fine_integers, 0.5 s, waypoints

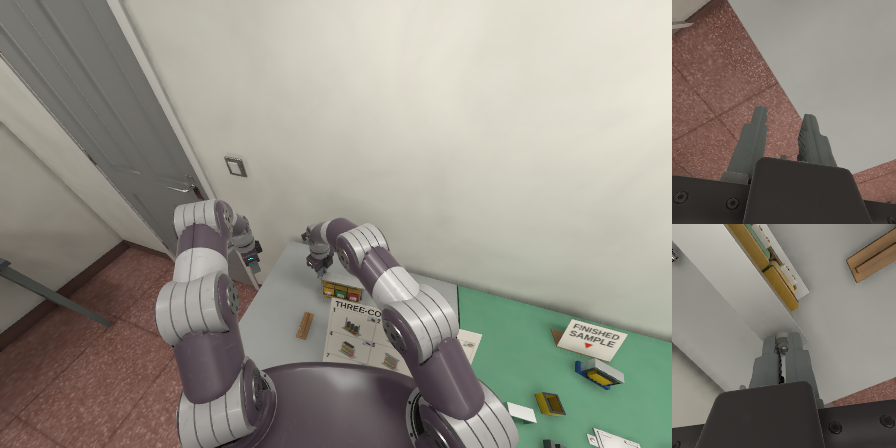R 495 93 158, 0 0 -100, -82 57 0, 9. L 494 352 170, 0 0 -100, -82 -57 0, 31. Base. Camera 25 8 905, 70 4 -71, 6 -100 0
49541,9340,15761,-14526,27850,15,908,49425,35249,17049,-27802,14617,-9,3074,0,0,0

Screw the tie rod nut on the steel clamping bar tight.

49547,9305,15760,-13347,28483,24,2408,49420,35238,17056,-27800,14615,-10,3074,11,1,0
